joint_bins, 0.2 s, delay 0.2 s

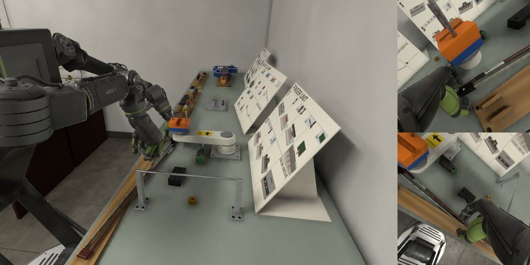R joints 84 20 -93 102 72 -83 85, 414 7 95, -42 4 -91, 91 1 -42, 24, tips 15 27 124, 24 66 125, 6 66 125, -10 40 66, -21 39 60. L joints 25 63 -44 111 43 -51 40, 459 284 -5, -1 -9 -100, -99 13 0, 22, tips 16 -21 106, 17 -72 107, 6 -44 74, -10 -40 66, -22 -39 60. Torso joints 457. Base. Camera 673 -617 470, -12 90 -42, 99 14 1

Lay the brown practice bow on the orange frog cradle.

128 128 128 128 128 128 128 62 128 128 128 128 128 128 128 128 128 128 128 128 128 128 128 128 128 128 128 128 128 128 38 129 124 128 129 132 128 128 128 128 128 128 128 128 128 128 128 128 128 128
